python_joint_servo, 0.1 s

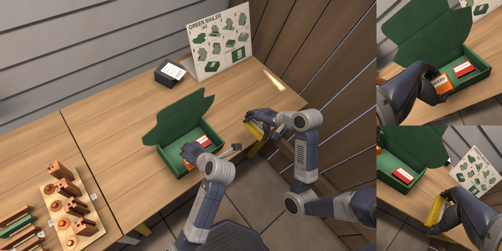R joints -16 24 21 111 3 -98 -19, 491 -180 150, 0 0 -100, 97 23 0, 92, tips 14 -6 124, 21 101 126, 4 100 125, -12 100 123, -28 98 105. L joints 27 27 -60 112 -1 -94 52, 478 90 130, 6 -13 -99, -97 -23 -3, 50, tips 14 -16 124, 20 -80 125, 4 -81 126, -12 -80 121, -27 -78 109. Torso joints 622. Base. Camera 228 298 896, 44 -26 -86, -40 -91 7
right.servo_j([-0.273, 0.418, 0.373, 1.930, 0.061, -1.708, -0.324])
right.gripper.move(0.092)
right.move_thumb(0.014, -0.006, 0.124)
right.move_index(0.021, 0.101, 0.126)
right.move_middle(0.004, 0.100, 0.125)
right.move_ring(-0.012, 0.100, 0.123)
right.move_little(-0.028, 0.098, 0.105)
left.servo_j([0.475, 0.479, -1.041, 1.953, -0.010, -1.644, 0.912])
left.gripper.move(0.050)
left.move_thumb(0.014, -0.016, 0.124)
left.move_index(0.020, -0.080, 0.125)
left.move_middle(0.004, -0.081, 0.126)
left.move_ring(-0.012, -0.080, 0.121)
left.move_little(-0.027, -0.078, 0.109)
torso.move(0.622)
base.move(0.000, 0.000, 0.000)

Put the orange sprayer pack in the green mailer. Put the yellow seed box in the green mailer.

right.servo_j([-0.273, 0.419, 0.372, 1.928, 0.060, -1.708, -0.324])
right.gripper.move(0.077)
right.move_thumb(0.013, 0.007, 0.126)
right.move_index(0.021, 0.094, 0.127)
right.move_middle(0.004, 0.098, 0.125)
right.move_ring(-0.012, 0.096, 0.123)
left.servo_j([0.469, 0.519, -1.000, 1.826, 0.032, -1.541, 0.887])
left.gripper.move(0.035)
left.move_thumb(0.013, -0.030, 0.122)
left.move_index(0.020, -0.073, 0.125)
left.move_middle(0.004, -0.077, 0.125)
left.move_ring(-0.012, -0.077, 0.122)
left.move_little(-0.027, -0.077, 0.109)
